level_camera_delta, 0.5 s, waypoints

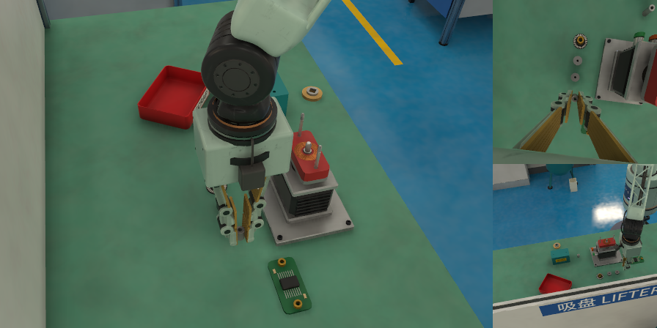R 12 667 479, 1 100 0, 96 -1 27, 15. Base. Camera 732, 3 73 68, 100 -3 0

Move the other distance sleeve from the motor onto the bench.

R499541500500499502495 B500500500
